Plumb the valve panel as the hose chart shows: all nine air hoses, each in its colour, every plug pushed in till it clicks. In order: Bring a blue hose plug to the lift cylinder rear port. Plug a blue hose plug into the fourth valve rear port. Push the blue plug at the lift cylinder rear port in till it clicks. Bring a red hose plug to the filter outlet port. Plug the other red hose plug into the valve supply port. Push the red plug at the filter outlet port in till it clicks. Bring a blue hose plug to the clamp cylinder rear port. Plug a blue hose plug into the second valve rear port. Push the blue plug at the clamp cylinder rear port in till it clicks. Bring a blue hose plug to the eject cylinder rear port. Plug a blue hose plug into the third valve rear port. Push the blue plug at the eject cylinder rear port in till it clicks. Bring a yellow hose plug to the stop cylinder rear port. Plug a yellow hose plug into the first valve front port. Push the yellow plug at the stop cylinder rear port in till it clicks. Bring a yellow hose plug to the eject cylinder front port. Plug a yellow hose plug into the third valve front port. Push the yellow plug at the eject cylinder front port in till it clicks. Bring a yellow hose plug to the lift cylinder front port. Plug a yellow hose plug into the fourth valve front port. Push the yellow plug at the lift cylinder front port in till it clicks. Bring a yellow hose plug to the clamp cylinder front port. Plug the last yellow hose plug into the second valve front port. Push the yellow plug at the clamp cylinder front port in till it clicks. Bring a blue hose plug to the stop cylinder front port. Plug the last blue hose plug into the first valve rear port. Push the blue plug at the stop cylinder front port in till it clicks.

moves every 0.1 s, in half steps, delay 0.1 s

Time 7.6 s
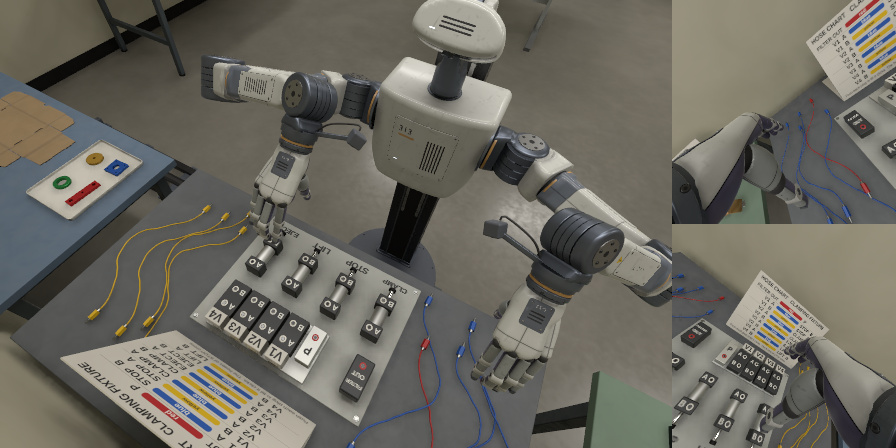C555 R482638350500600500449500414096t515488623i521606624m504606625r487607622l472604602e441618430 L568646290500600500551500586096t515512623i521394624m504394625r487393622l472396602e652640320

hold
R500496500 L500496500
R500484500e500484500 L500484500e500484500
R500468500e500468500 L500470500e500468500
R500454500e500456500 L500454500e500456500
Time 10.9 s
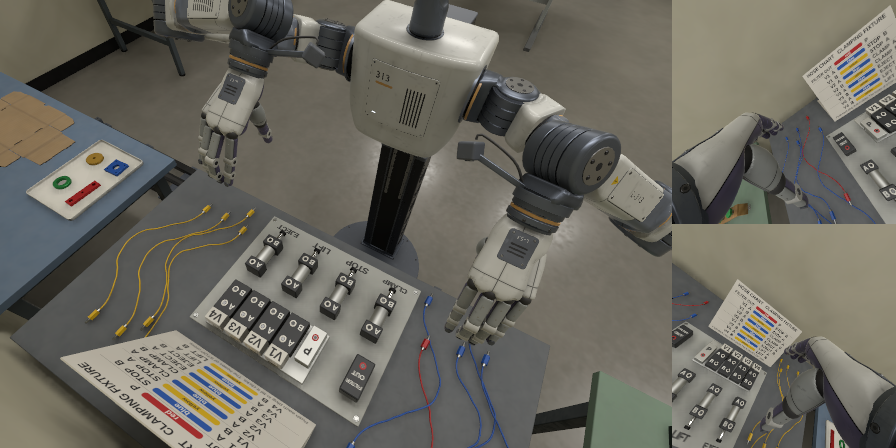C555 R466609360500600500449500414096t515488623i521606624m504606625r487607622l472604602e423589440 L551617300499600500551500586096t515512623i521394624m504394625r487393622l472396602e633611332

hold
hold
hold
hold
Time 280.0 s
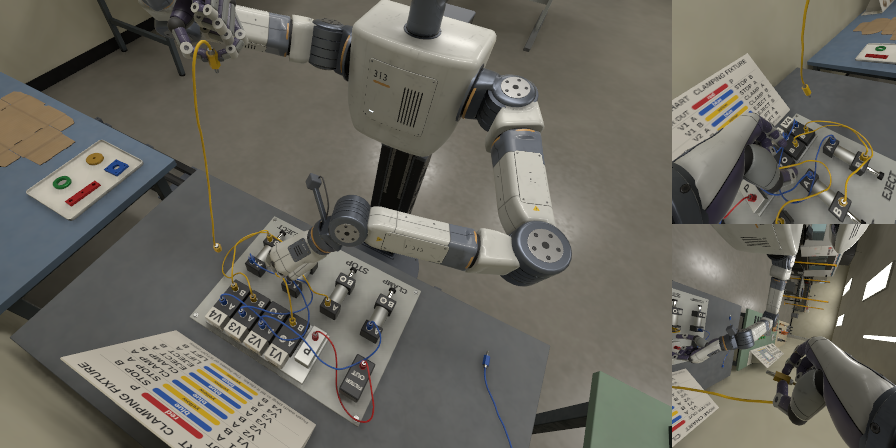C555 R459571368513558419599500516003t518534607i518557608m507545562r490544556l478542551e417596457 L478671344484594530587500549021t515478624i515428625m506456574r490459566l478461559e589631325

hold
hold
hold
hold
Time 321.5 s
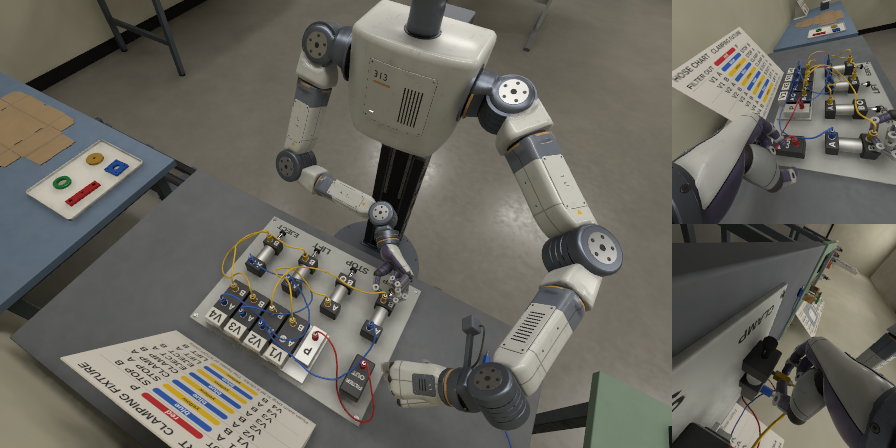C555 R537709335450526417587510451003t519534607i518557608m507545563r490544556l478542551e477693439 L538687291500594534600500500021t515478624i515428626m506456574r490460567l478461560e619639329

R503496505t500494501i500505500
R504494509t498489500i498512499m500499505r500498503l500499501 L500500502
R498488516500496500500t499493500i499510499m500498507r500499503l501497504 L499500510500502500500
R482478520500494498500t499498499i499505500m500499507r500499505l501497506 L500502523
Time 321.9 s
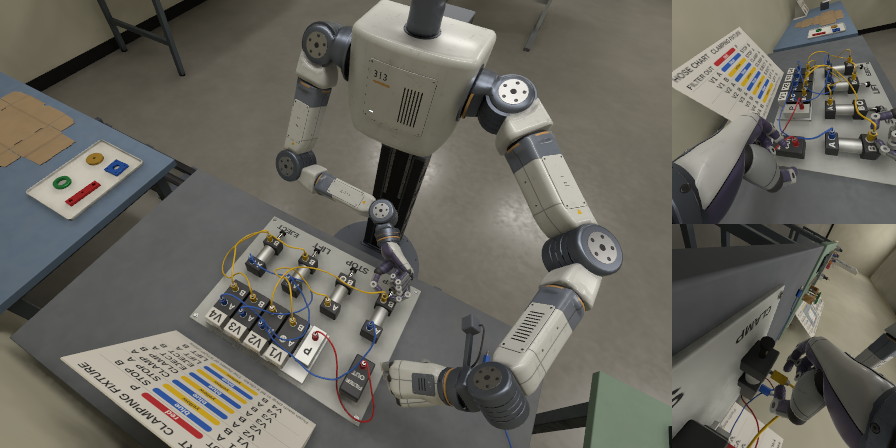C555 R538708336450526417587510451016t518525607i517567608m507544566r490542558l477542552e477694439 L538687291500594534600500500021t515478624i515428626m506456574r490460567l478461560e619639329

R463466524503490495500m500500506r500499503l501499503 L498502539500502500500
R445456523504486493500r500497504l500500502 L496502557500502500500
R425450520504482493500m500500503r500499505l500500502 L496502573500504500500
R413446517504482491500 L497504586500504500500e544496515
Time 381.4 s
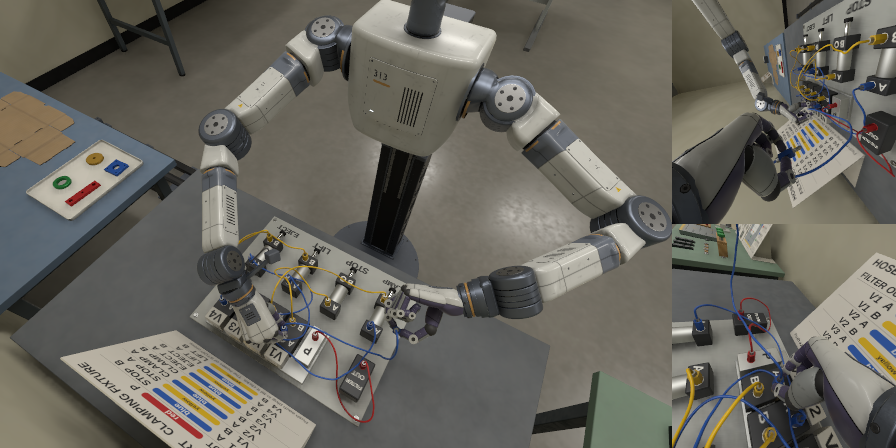C555 R475704315534594510533498406002t517533624i516556626m507545563r489543555l478542551e440644412 L531661300438553442568500427003t518467607i518444609m507455562r490457555l478458550e649637344

R495498486
R496500493
hold
R500506500
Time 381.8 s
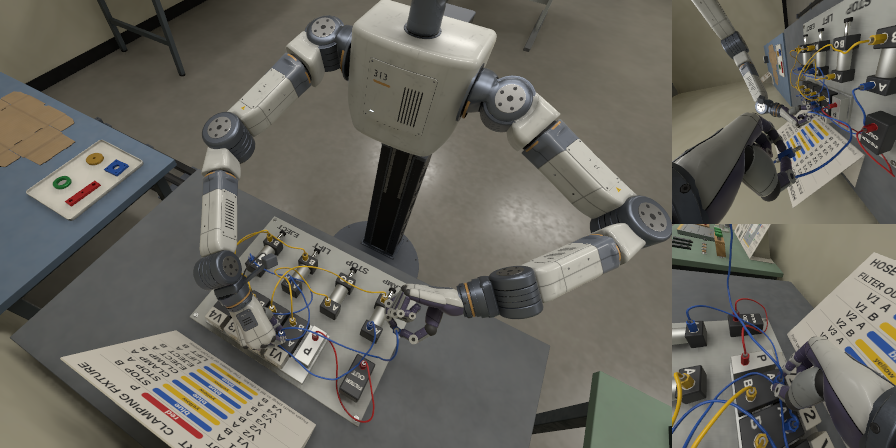C555 R474704312534594510533498406002t516534624i516556626m507545563r489543555l478542551e442644409 L531661300438553442568500427003t518467607i518444609m507455562r490457555l478458550e649637344

R500508500
R500512500
R500512500
R500514502
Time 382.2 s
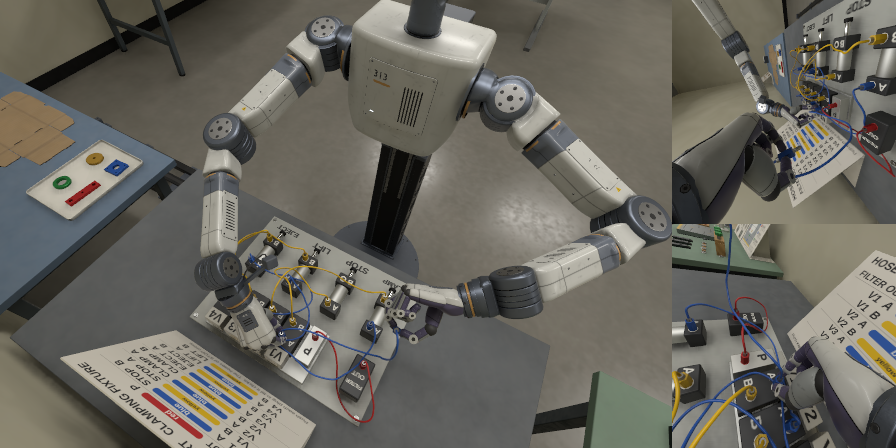C555 R474705312534594509533498406002t516534624i516556626m507545563r489543555l478542551e443645409 L531661300438553442568500427003t518467607i518444609m507455562r490457555l478458550e649637344

R499516504t502529487i506470484
R499518504
R499520504
hold
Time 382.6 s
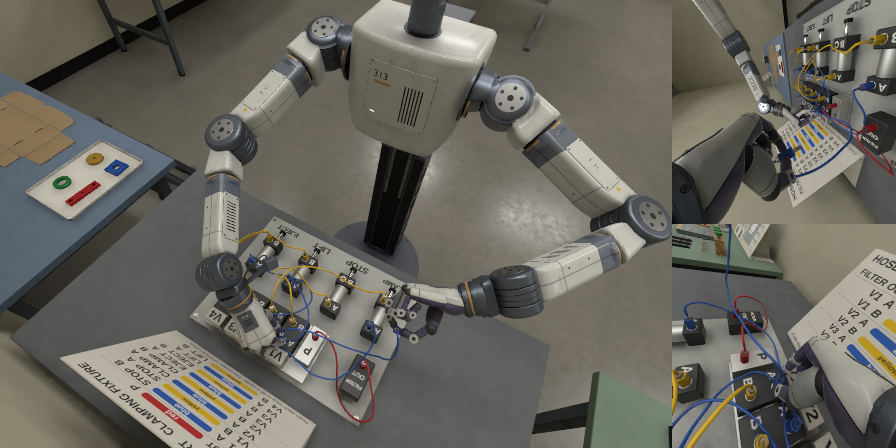C555 R474706312534594509533497406002t516534624i516556626m507545563r489543555l478542551e443646409 L531661300438553442568500427003t518467607i518444609m507455562r490457555l478458550e649637344

hold
hold
R497520503
R497524503
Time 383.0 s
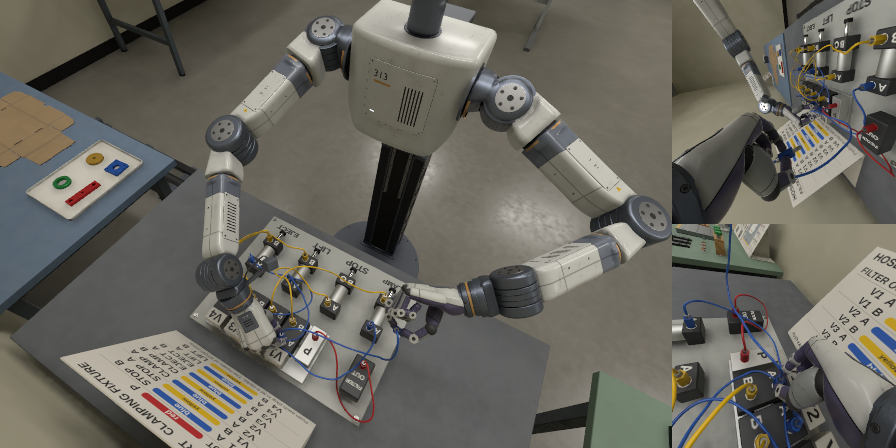C555 R474707312534594509533497405002t515534624i516556626m507545563r489543555l478542551e444646409 L531661300438553442568500427003t518467607i518444609m507455562r490457555l478458550e649637344

R497530505
R499534506
R499538506
R499540506
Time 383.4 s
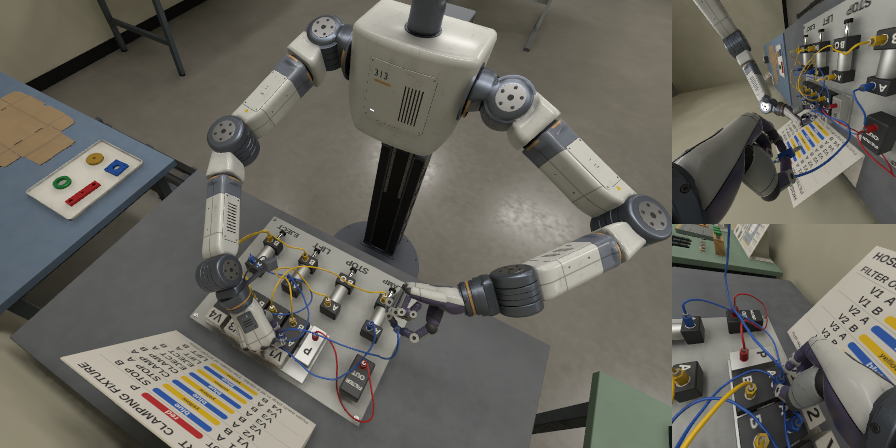C555 R473708312534594508532496405002t516534624i517556626m507545563r489543555l478542551e444647409 L532660300438553442568500427003t518467607i518444609m507455562r490457555l478458550e649637344

R499536506
R499534506
R499524504
R500514502
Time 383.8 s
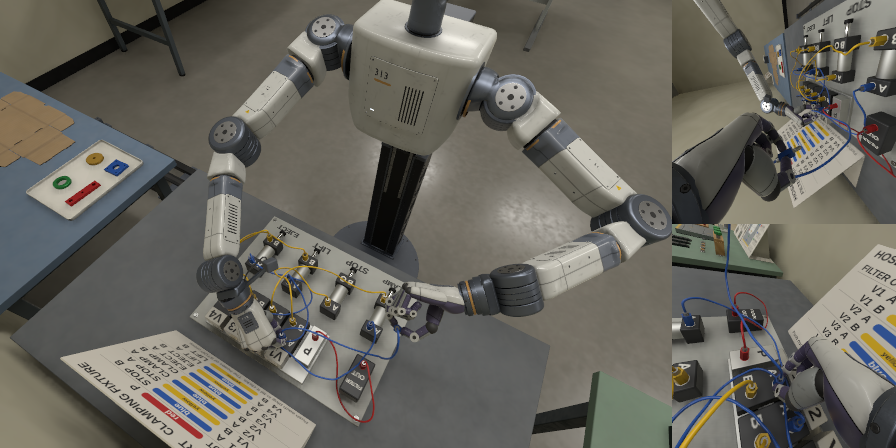C555 R474709312534594508532496405002t516533624i517555625m507545563r489543555l478542551e445648409 L532660301438553442568500427003t518467607i518444609m507455562r490457555l478458550e649637344

R500514502
hold
hold
hold
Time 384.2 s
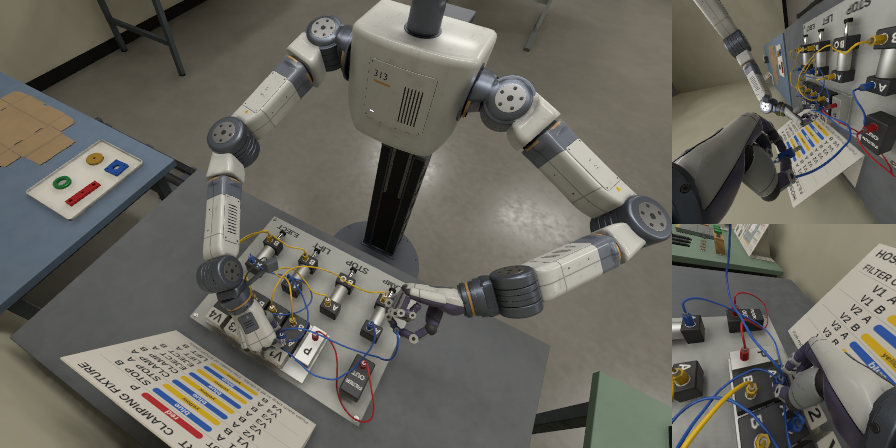C555 R474708312534594509533497406002t515533624i517555625m507545563r489543555l478542551e444647409 L531661300438553442568500427003t518467607i518444609m507455562r490457555l478458550e649637344

hold
R500514502
R500510502
R500508502
R500502502
R500496502
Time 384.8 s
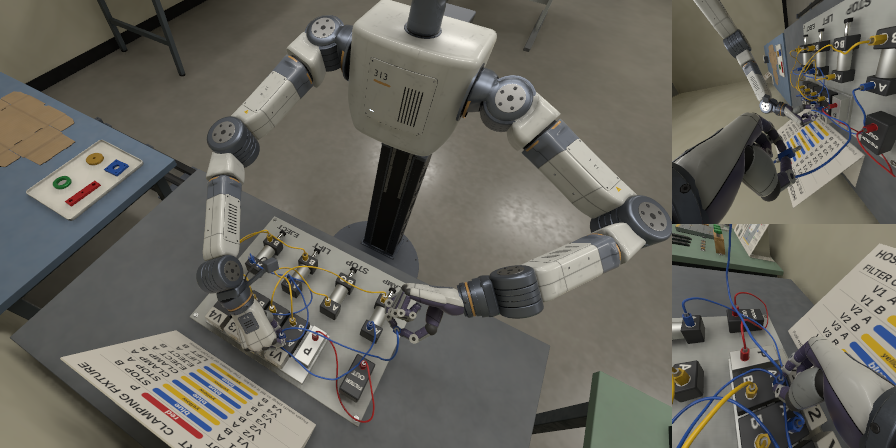C555 R474708312534594509533497405002t515533624i517555625m507545563r489543555l478542551e444647409 L531661300438553442568500427003t518467607i518444609m507455562r490457555l478458550e649637344

R498492501500500500500
R498484500t505530487e492486500 L500500500
R499478498
R497474495
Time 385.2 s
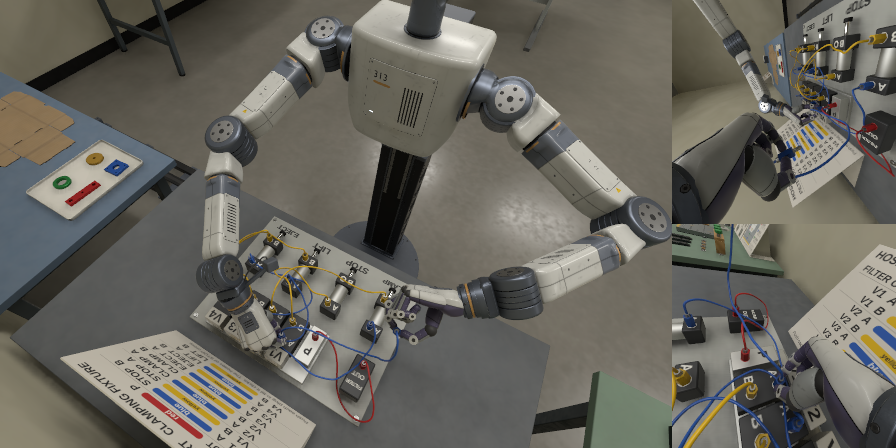C555 R474707312534594510533498406002t513534624i517556626m507545563r489543555l478542551e443646410 L531661300438553442568500427003t518467607i518444609m507455562r490457555l478458550e649637344

R496472493
R498480493
R498486491
R498492493t507530487i506470484
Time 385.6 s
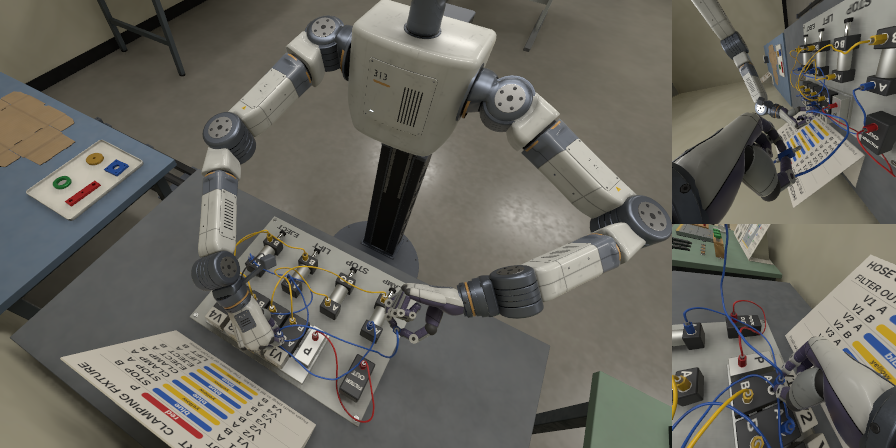C555 R473702311534594509533497405002t513533624i517555625m507545563r489543555l478542551e443644409 L531661300438553442568500427003t518467607i518444609m507455562r490457555l478458550e649637344

R499494496
hold
hold
hold
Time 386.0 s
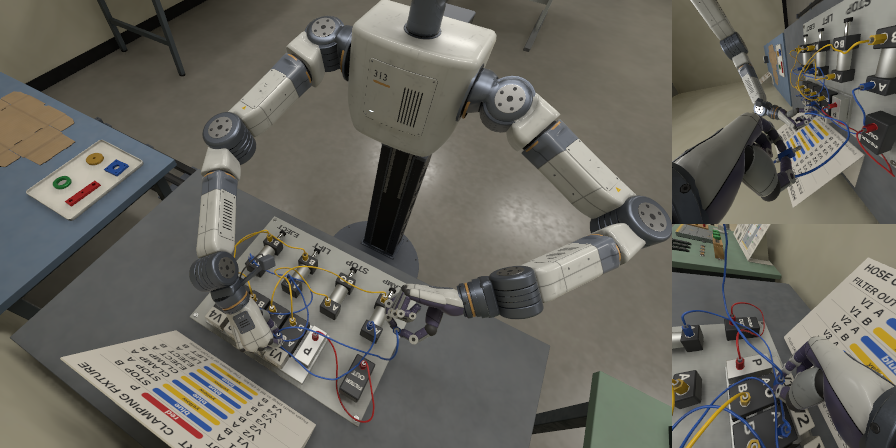C555 R473701310534594509533497406002t514533624i516555625m507545563r489543555l478542551e443643408 L531661300438553442568500427003t518467607i518444609m507455562r490457555l478458550e649637344

hold
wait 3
R498508500498500500500
R497516497
R499518498499500498500
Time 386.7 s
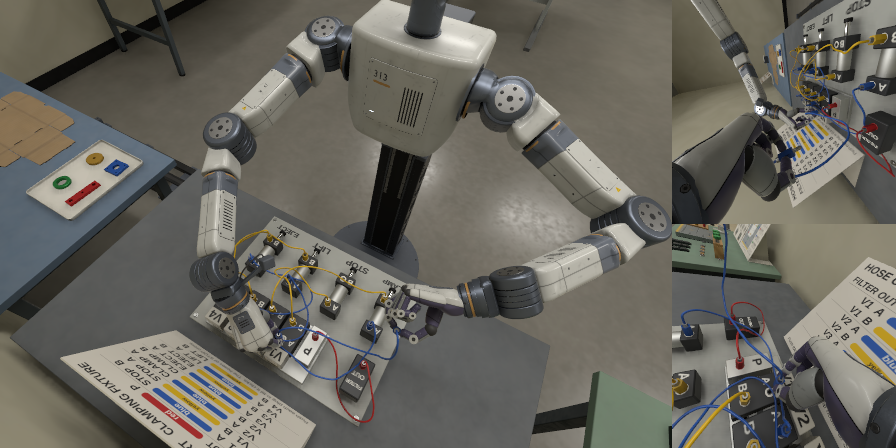C555 R473702310534594508533497406002t514533624i516555625m507545563r489543555l478542551e443643408 L531661300438553442568500427003t518467607i518444609m507455562r490457555l478458550e649637344

R500514498
Li502510494l500500501
Rt508530487
R501500502
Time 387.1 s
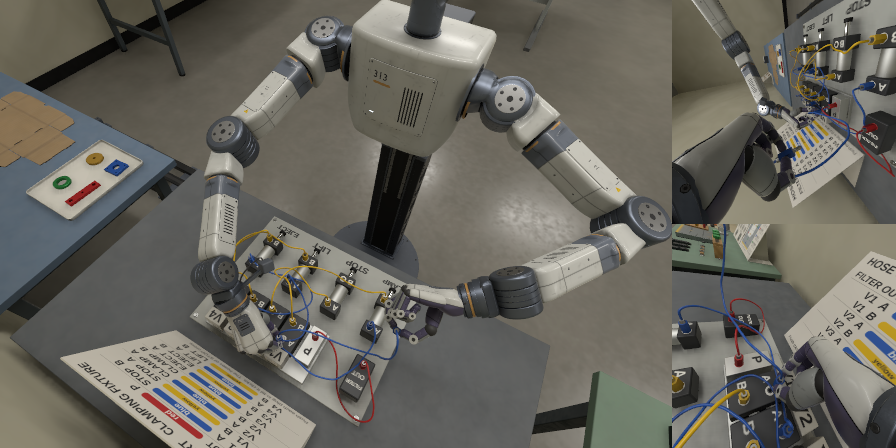C555 R473705310535593508533496406002t514533624i516555625m507545563r489543555l478542551e445645408 L531661300438553442568500427003t518467607i518444609m507455562r490457555l478458551e649637344

R500500506
R504502509
R505502514
R507502514t502531487i506471485
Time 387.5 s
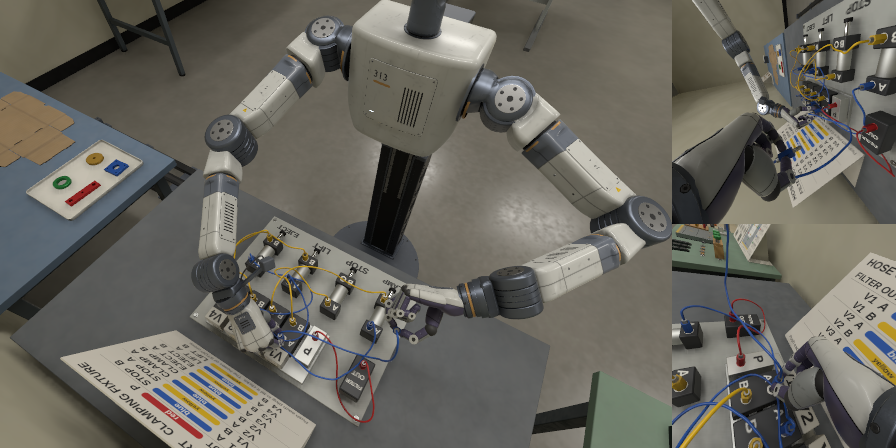C555 R473705311535593508533496406002t518533624i516555625m507545563r489543555l478542551e444645409 L531661300438553442568500427003t518467607i518444609m507455562r490457555l478458551e649637344

R505500514
R507500514
R506500516
R505500514
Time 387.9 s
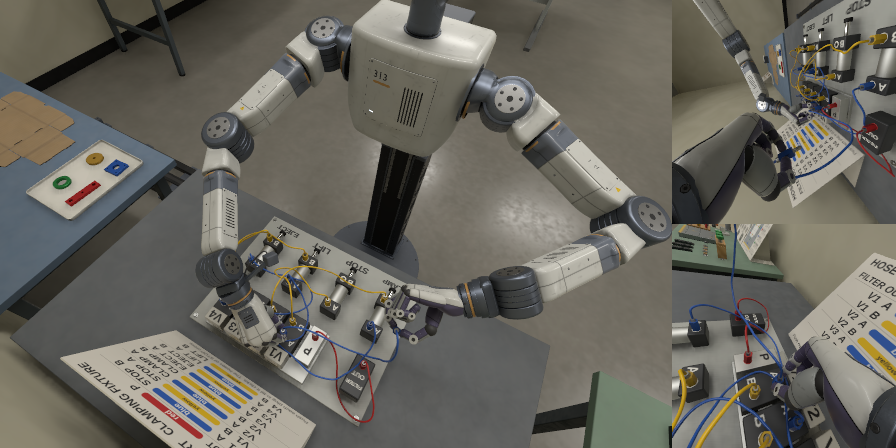C555 R475705314535593508533496406002t518534624i516556626m507545563r489543555l478542551e441646411 L531661300438553442568500427003t518467607i518444609m507455562r490457555l478458551e649637344

R505500514
R506500510t501530487i506470484
R504500507
hold
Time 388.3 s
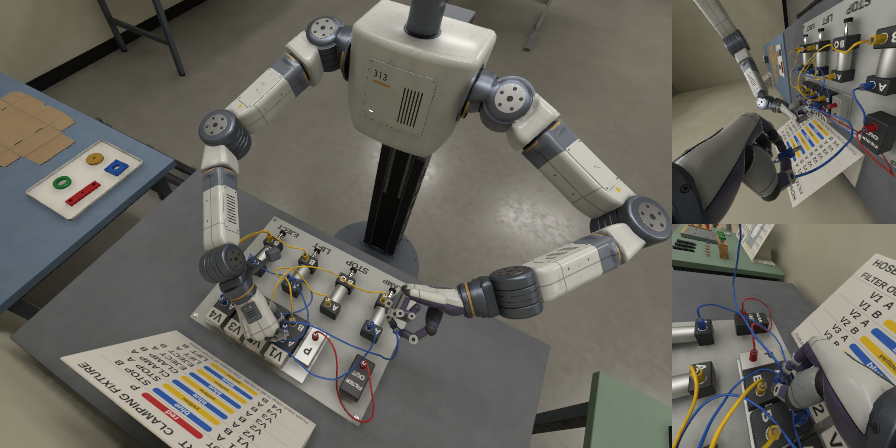C555 R476705316535593508533496406002t518534624i516556626m507545563r489543555l478542551e439646414 L531661300438553442568500427003t518467607i518444609m507455562r490457555l478458551e649637344

hold
R497498495
R497498489
R494496484e510494486
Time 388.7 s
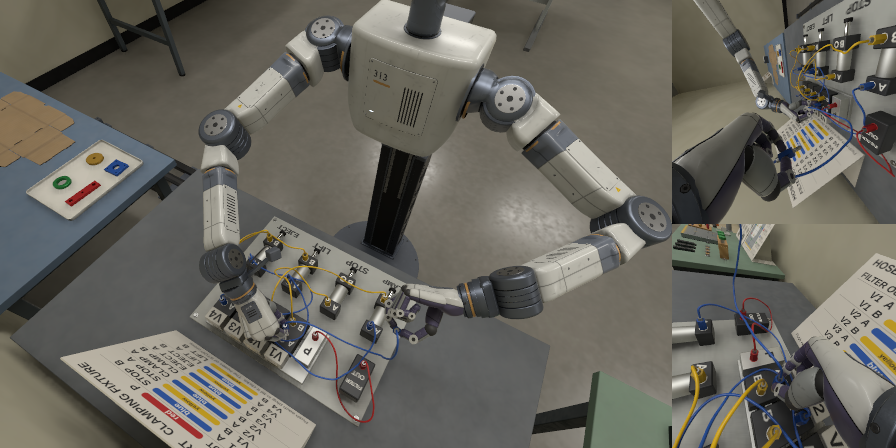C555 R475705316535593508533496406002t517534624i516556626m507545563r489543555l478542551e439646414 L531661300438553442568500427003t518467607i518444609m507455562r490457555l478458551e649637344

R494498484e510492484
R494498484
R497500487
R496500491t500530487i506469484
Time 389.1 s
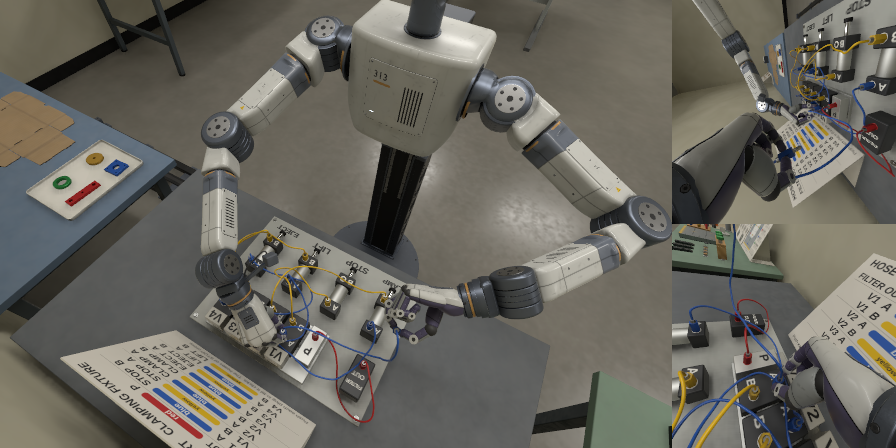C555 R474704313535593508533496406002t517534624i516556626m507545563r489543555l478542551e441645411 L531661300438553442568500427003t518467607i518444609m507455562r490457555l478458551e649637344

hold
R500504500
R500508500
R500512500
